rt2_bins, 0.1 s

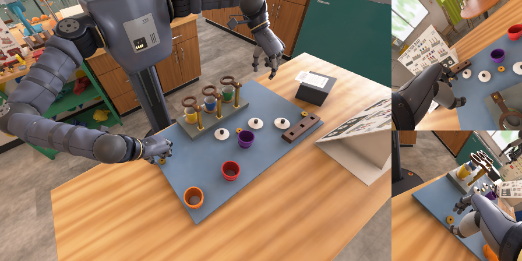R 495 -215 56, 0 0 -100, -17 98 0, 35, tips 15 22 124, 24 72 125, 6 72 125, -10 40 66, -21 39 60. L 540 241 193, 0 0 -100, -100 0 0, 32, tips 15 -14 125, 16 -79 125, 7 -43 74, -10 -40 66, -22 -39 60. Base. Camera 860 -269 589, -54 32 -78, 61 78 -10

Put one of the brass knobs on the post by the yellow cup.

0 128 128 122 128 128 128 162 128 128 128 128 128 128 128 128 128 128 128 128 128 128 128 128 128 128 128 128 128 169 128 128 128 128 128 128 128 128 128 128 128 128 128 128 128 128 128 128
